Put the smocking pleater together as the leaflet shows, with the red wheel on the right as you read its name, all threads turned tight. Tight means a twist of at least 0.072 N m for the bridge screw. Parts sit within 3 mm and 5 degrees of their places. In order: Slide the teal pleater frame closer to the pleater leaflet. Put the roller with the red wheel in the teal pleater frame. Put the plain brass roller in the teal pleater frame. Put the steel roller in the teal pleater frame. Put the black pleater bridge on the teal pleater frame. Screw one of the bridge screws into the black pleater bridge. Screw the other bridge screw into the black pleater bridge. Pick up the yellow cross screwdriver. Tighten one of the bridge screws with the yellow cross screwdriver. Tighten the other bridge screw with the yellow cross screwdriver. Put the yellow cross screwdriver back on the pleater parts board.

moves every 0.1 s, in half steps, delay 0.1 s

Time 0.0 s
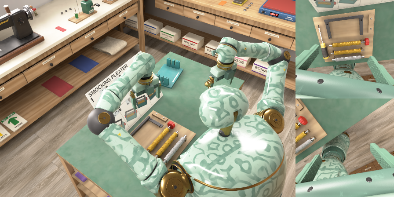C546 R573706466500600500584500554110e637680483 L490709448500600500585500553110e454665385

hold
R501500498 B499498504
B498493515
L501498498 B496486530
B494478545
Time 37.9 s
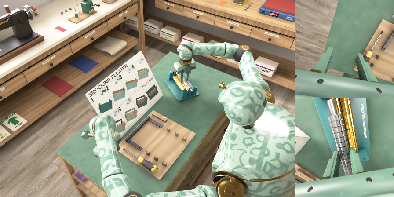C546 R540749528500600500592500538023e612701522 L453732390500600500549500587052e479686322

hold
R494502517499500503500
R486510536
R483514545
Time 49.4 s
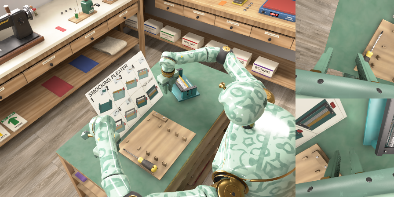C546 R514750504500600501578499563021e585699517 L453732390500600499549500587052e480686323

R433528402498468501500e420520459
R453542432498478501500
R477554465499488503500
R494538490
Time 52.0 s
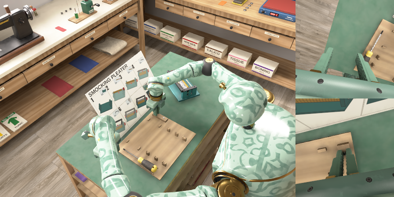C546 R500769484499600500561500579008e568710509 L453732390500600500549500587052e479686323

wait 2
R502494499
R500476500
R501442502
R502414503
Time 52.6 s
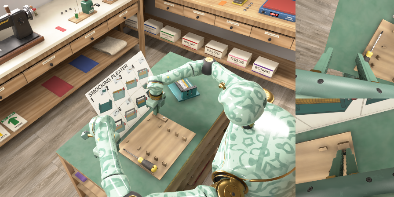C546 R500766484500600500561500580008e568709509 L453732390500600500549500587052e479686322

R507400512500504500500
R514406527499510498500
R528434555499518498500
R542466582500526500500e552492530
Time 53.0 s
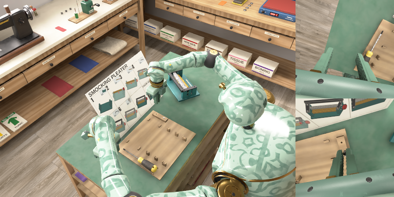C546 R502746488500600500564501577008e570698509 L453732390500600500549500587052e480686323

R549490594502532499500
R549496599502532499500
R549498599502532499500
R549498599500532500500
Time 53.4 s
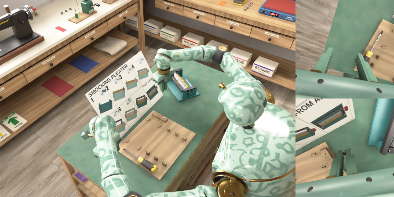C546 R513744510500600500581500558008e585697517 L453732390500600500549500587052e479686322

R549500599500532500500
R548500597502532499500
R548500597502534499500
R548500597502532499500
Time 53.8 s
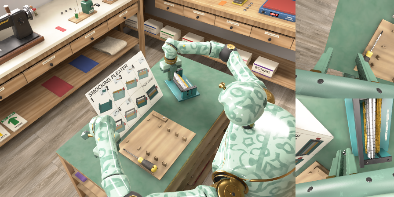C546 R522744528500600500592500540008e593697519 L453732390500600500549500587052e479686322

R549498599502532499500
R549498599502532499500
R548498597503532501500
R546502594503530501500
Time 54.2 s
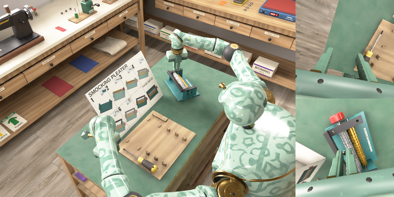C546 R533744551500600499599500514008e598697520 L453732390500600500549500587052e479686322

R535514572502524499500
R522526545502514499500
R509520520502506499500
hold
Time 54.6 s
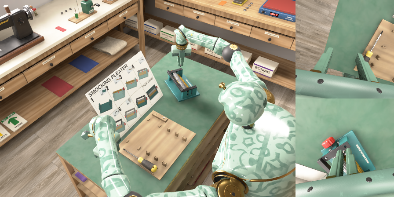C546 R539748562500600500600500502008e597699520 L453732390500600500549500587052e479686322

hold
hold
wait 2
R500500500
hold
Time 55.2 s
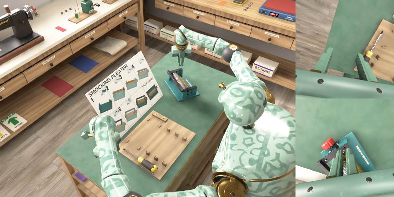C546 R539748562500600500600500502008e597699520 L453732390500600500549500587052e479686323

hold
hold
R500508493500486500500
R501518490500476500500
R500518493500480500500
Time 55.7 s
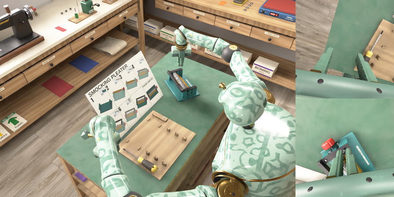C546 R538749562500600500600500506008e597699520 L453732390500600500549500587052e479686323

R501512497
R502510499
R502512499
R502512499
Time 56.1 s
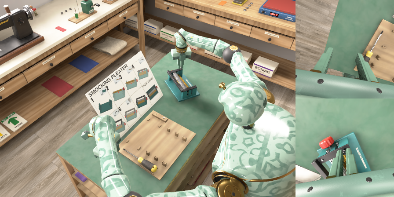C546 R538752561500600500599500514008e599701521 L453732390500600500549500587052e479686323

R502516499
hold
hold
R500516500
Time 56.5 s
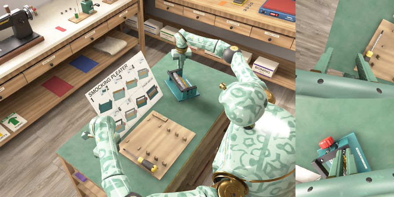C546 R538752561500600501599500514008e599701521 L453732389500600500549500587052e479686323

hold
R501514502
R502504503498508501500
R500492504498514501500
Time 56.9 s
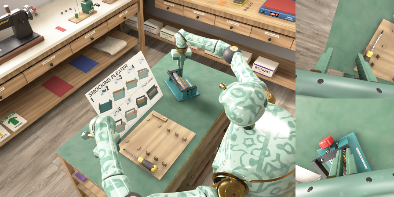C546 R538752561500600500599500514008e599701521 L453732389500600500549500587052e479687323

R500480507500518500500
R500470504502516499500
R501478502502510499500
hold
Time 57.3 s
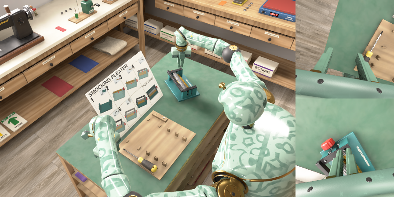C546 R538749562500600500600500504008e598700520 L453732390500600500549500587052e479686322

hold
hold
R502508496500486500500
R503518494500472500500
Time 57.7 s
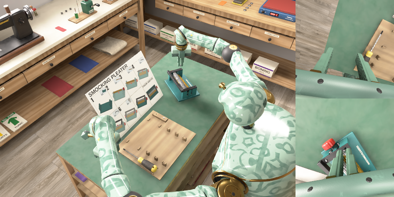C546 R538748562500600500600500503008e598699520 L453732390500600500549500587052e480686323

R504520495498478501500
R502514496
R502510499
R500510500
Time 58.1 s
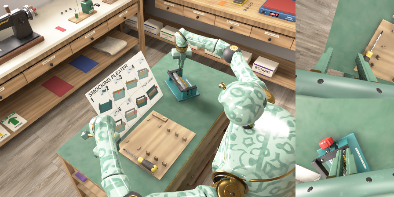C546 R539751562500600500599500515008e599701521 L453732390500600500549500587052e479686323

R500512500
R500510500
R499504498
hold
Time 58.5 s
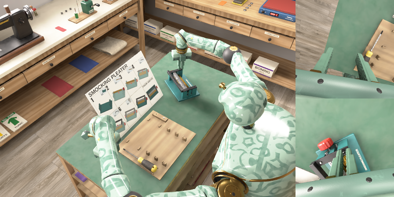C546 R539754562500600500599500515008e599702521 L453732390500600500549500587052e479686323

hold
R499504498500550500500
R499504498500598500500
R499504498500622500500
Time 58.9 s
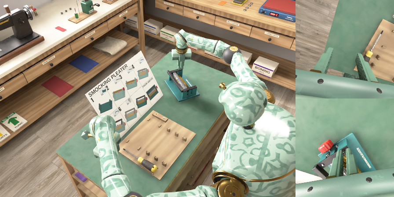C546 R539754562500600500600500492008e599702521 L453732390500600500549500587052e479686323

R499504498501624502500
R499502498501624502500
R499502498500624500500
R500502500500626500500
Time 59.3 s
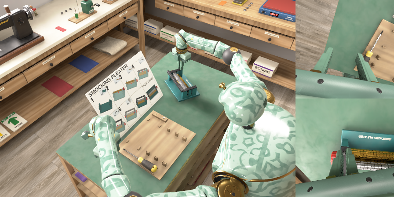C546 R539754562500600500557500418008e599703521 L453732390500600500549500587052e479686323

R500502500501624502500
R500502500501624502500e500518500
R500502500500626500500
R500502500500624500500
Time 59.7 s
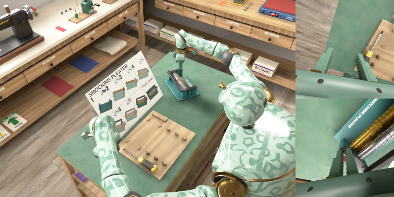C546 R539754562500600500471500404008e598706521 L453732390500600500549500587052e480686322

R500502500501624502500
R500500500501626502500
R502500499500626500500
R501500497500624500500
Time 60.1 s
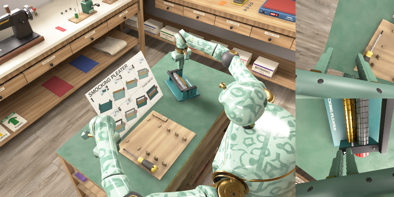C546 R539754562500600500407500463008e598708521 L453732390500600500549500587052e480686322

R501500497502624499500
R501500497500622500500
R501500497501624502500
R501500497501624502500
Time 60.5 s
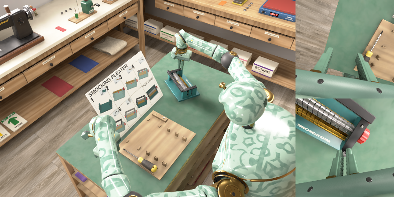C546 R539754562500600500413500550008e598710521 L453732390500600500549500587052e480686323

R501500497501624502500e501502502
R499500498500622500500
R499498498498624501500e497496499
R499498498501624502500
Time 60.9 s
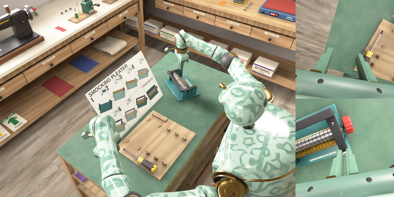C546 R539754562501600500485500599008e598711521 L453732390500600500549500587052e480686323

R499498498501624502500e503500501
R499498498501622502500
R499498498501616502500
R499498498501574502500
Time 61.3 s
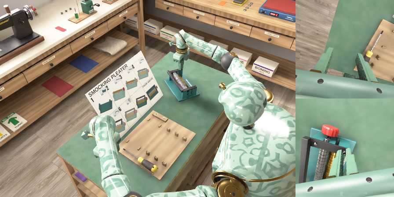C546 R539754562500600500567500574008e598711521 L453732390500600500549500587052e479687323

hold
hold
R499498498500500500500
R499498498500492500510
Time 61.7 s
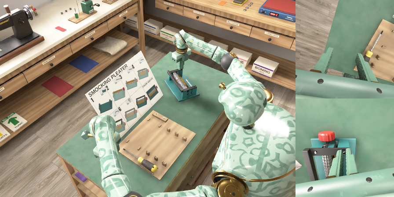C546 R539754562500600500582500557008e598712521 L453732390500600500549500587052e479686322

R499498498500450500507
R500498500500404500500
R503498501498380501500
R502500499497378499500
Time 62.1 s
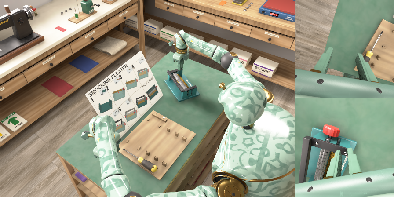C546 R539754562500600500548500588015e598711521 L453732390500600500549500587052e480686322

R500500500499378498500
R500498500500378500500
R502498499500376500500
R502500499500376500500
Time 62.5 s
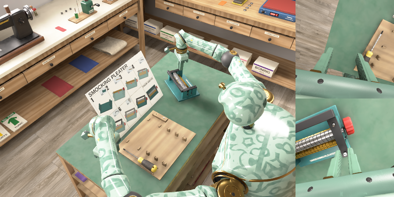C546 R539754562500600500452500588015e598708521 L453732390500600500549500587052e479687322

R500498500500376500500
R500498500500376500500
R502498499500376500500
R502500499499376498500
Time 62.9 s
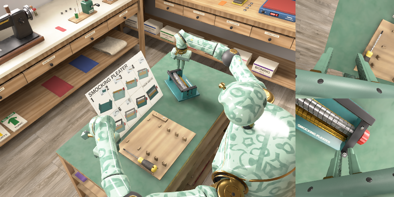C546 R539754562500600500401500517015e599706521 L453732390500600500549500587052e479686322

R502498499499378498500
R500498500500376500500
R500498500498376501500
R502500499498378501500
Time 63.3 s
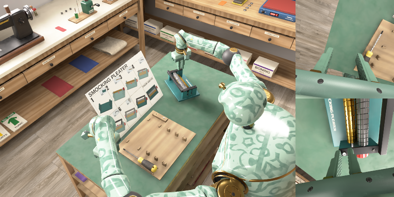C546 R539754562500600500418500442015e599704521 L453732390500600500549500587052e479686323

R502500499500378500500
R502498499500376500500
R500498500500376500500
R500498500500378500500
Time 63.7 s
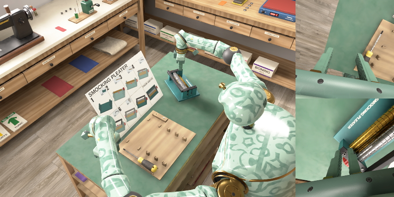C546 R539754562500600500494500400015e599703521 L453732390500600500549500587052e479686322

R502500499499378498500
R502498499499376498500
R500498500498376501500
R500498500498378501500
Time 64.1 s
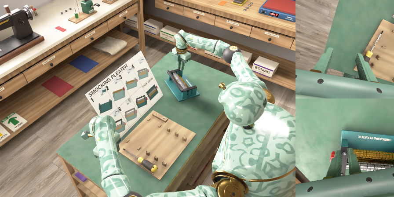C546 R539754562500600500574500433015e599701521 L453732390500600500549500587052e479686322

R500498500500378500500
R500498500500384500500
R502500499499426498500
R502500499499472498500
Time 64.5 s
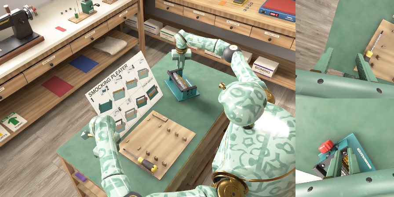C546 R539754562500600500599500510015e599700521 L453732390500600500549500587052e479686322

hold
hold
R502498499500500500485
hold
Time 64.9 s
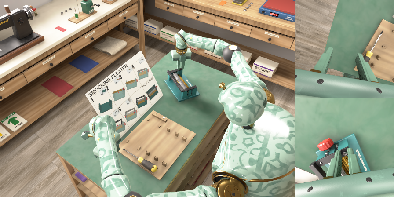C546 R539754562500600500599500515015e598699521 L453732390500600500549500587052e479686322

hold
hold
R500498500501510502500
R500498500501550502500
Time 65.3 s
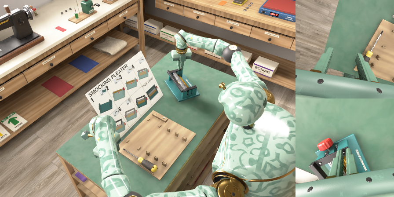C546 R539754562500600500599500515008e598699521 L453732390500600500549500587052e479686323

R500498500500594500500
R500498500500618500500
R500498500503624501500
R500498500503624501500
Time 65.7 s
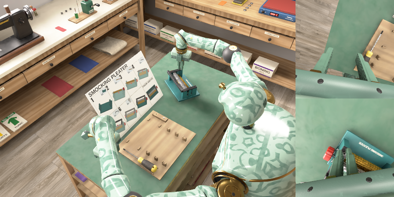C546 R539754562500600500580500440008e598701521 L453732390500600500549500587052e479686322

R500498500501624502500
R500498500501622502500
R502498499500624500500
R502498499500624500500
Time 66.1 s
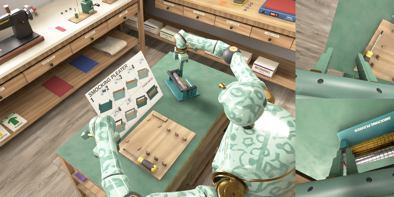C546 R539754562500600500515500401008e598702521 L453732390500600500549500587052e479686322

R501498497502624499500
R501498497502624499500
R501498497501622502500
R501498497501624502500
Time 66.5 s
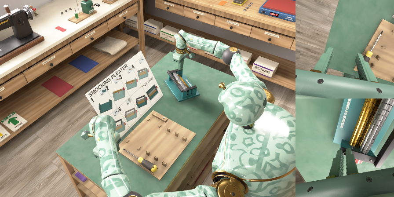C546 R539754562500600500424500435008e599704521 L453732390500600500549500587052e479686323

R501496497500624500500
R501496497500624500500
R499496498500624500500
R499496498501622502500
